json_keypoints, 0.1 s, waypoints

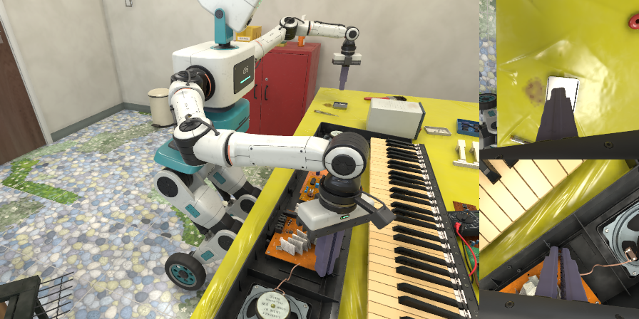R 519 -541 36, 0 0 -100, -74 -67 0, 6. L 459 602 94, 0 0 -100, 97 25 0, 0. Base. Camera 506 -974 516, -32 81 -50, 93 36 0
{"right": {"points": [518.8, -540.9, 155.6, 528.9, -532.2, 35.7, 509.8, -549.6, 35.6]}, "left": {"points": [458.3, 601.8, 213.6, 468.2, 604.2, 93.6, 448.8, 599.1, 93.6]}, "base": [0.0, 0.0, 0.000]}

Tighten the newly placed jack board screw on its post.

{"right": {"points": [518.5, -541.1, 153.6, 526.4, -533.7, 33.7, 511.6, -547.4, 33.6]}, "left": {"points": [458.4, 601.8, 213.6, 468.3, 604.2, 93.6, 449.0, 599.1, 93.6]}, "base": [-0.3, 0.0, 0.000]}
